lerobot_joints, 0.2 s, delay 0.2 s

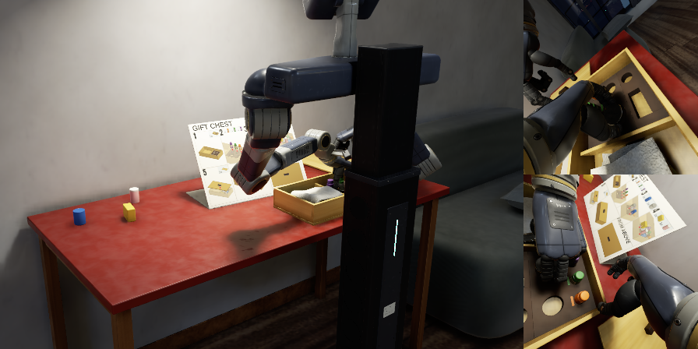R joints 94 44 -61 95 79 -95 -59, 382 -400 873, 4 4 -100, 69 72 5, 60, tips 15 9 124, 23 84 126, 6 84 125, -10 40 66, -21 40 59. L joints -29 46 -57 71 40 -55 -4, 291 -307 807, 1 -10 -100, -7 99 -10, 40, tips 15 -16 124, 25 -72 126, 5 -72 125, -10 -43 56, -22 -42 51. Torso joints 543. Base. Camera -951 1037 1452, 75 -59 -31, -62 -79 0
{"right_j1.pos": 93.6, "right_j2.pos": 44.3, "right_j3.pos": -61.0, "right_j4.pos": 94.8, "right_j5.pos": 78.6, "right_j6.pos": -94.8, "right_j7.pos": -58.6, "right_grip.pos": 63, "right_thumb_x.pos": 15.1, "right_thumb_y.pos": 9.0, "right_thumb_z.pos": 124.4, "right_index_x.pos": 23.3, "right_index_y.pos": 84.4, "right_index_z.pos": 125.7, "right_middle_x.pos": 6.2, "right_middle_y.pos": 84.4, "right_middle_z.pos": 125.3, "right_ring_x.pos": -10.2, "right_ring_y.pos": 40.3, "right_ring_z.pos": 65.8, "right_little_x.pos": -21.3, "right_little_y.pos": 39.5, "right_little_z.pos": 59.0, "left_j1.pos": -29.3, "left_j2.pos": 45.8, "left_j3.pos": -57.5, "left_j4.pos": 70.9, "left_j5.pos": 39.8, "left_j6.pos": -55.2, "left_j7.pos": -3.8, "left_grip.pos": 42, "left_thumb_x.pos": 14.9, "left_thumb_y.pos": -16.4, "left_thumb_z.pos": 124.4, "left_index_x.pos": 24.5, "left_index_y.pos": -72.1, "left_index_z.pos": 125.5, "left_middle_x.pos": 5.1, "left_middle_y.pos": -71.5, "left_middle_z.pos": 125.0, "left_ring_x.pos": -10.3, "left_ring_y.pos": -43.0, "left_ring_z.pos": 55.7, "left_little_x.pos": -21.9, "left_little_y.pos": -41.6, "left_little_z.pos": 51.2, "t1.pos": 543.4, "forward.pos": 0.0, "left.pos": 0.0, "turn_left.pos": 0.0}

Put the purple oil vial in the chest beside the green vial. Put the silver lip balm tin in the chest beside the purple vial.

{"right_j1.pos": 93.6, "right_j2.pos": 44.2, "right_j3.pos": -61.1, "right_j4.pos": 94.8, "right_j5.pos": 78.5, "right_j6.pos": -94.7, "right_j7.pos": -58.7, "right_grip.pos": 63, "right_thumb_x.pos": 15.3, "right_thumb_y.pos": 9.0, "right_thumb_z.pos": 124.4, "right_index_x.pos": 23.3, "right_index_y.pos": 84.6, "right_index_z.pos": 125.7, "right_middle_x.pos": 6.1, "right_middle_y.pos": 83.7, "right_middle_z.pos": 125.3, "right_ring_x.pos": -10.3, "right_ring_y.pos": 40.2, "right_ring_z.pos": 65.8, "right_little_x.pos": -21.7, "right_little_y.pos": 39.5, "right_little_z.pos": 58.4, "left_j1.pos": -28.6, "left_j2.pos": 49.2, "left_j3.pos": -57.4, "left_j4.pos": 74.4, "left_j5.pos": 41.3, "left_j6.pos": -59.8, "left_j7.pos": -1.3, "left_grip.pos": 55, "left_thumb_x.pos": 14.8, "left_thumb_y.pos": -7.6, "left_thumb_z.pos": 124.4, "left_index_x.pos": 24.5, "left_index_y.pos": -82.1, "left_index_z.pos": 125.5, "left_middle_x.pos": 5.1, "left_middle_y.pos": -81.4, "left_middle_z.pos": 125.0, "left_ring_x.pos": -10.4, "left_ring_y.pos": -42.1, "left_ring_z.pos": 57.5, "left_little_x.pos": -21.2, "left_little_y.pos": -40.8, "left_little_z.pos": 51.9, "t1.pos": 544.0, "forward.pos": 0.0, "left.pos": 0.0, "turn_left.pos": 0.0}
